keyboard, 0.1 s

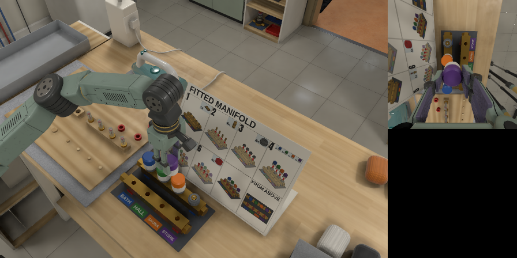R -76 767 540, -1 100 0, -64 -1 -76, 40. Base. Camera 981, -1 76 65, 100 1 0

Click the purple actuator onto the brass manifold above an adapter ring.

> d15 f15 s9 x9
